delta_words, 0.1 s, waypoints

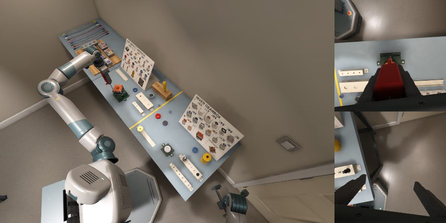R 284 1010 -19, 0 100 0, 34 0 -94, 128. L -477 925 808, 0 100 0, -71 0 71, 42. Base. Camera 1173, -1 87 49, 100 1 0

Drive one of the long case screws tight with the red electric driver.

R near 1 tipaway 0 L down 6 near 1 tipaway 0 close 10 B500500500
